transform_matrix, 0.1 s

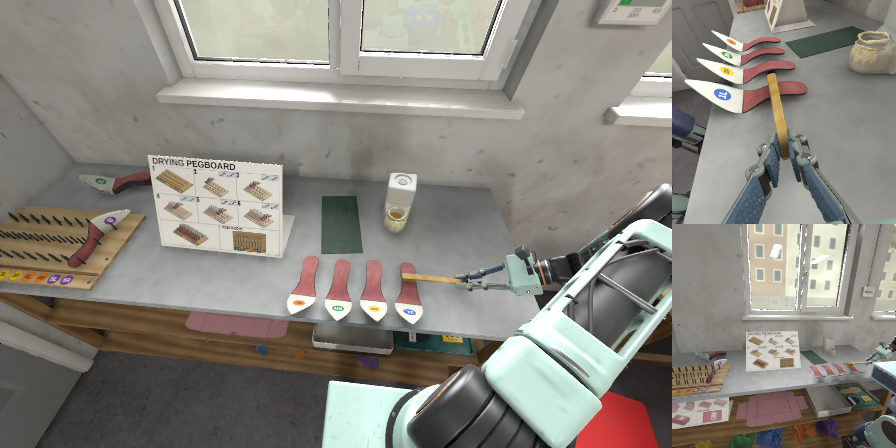R 434 -183 43, 10 81 -57, 99 -4 11, 13. Base. Head 6 49. Camera -3 143 757, 66 7 -75, 10 -99 0
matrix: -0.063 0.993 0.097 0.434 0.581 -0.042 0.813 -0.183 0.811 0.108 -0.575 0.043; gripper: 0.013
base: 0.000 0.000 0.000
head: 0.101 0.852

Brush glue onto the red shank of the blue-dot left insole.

matrix: -0.155 0.976 0.150 0.413 0.586 -0.032 0.809 -0.183 0.795 0.213 -0.568 0.039; gripper: 0.009
head: 0.098 0.850
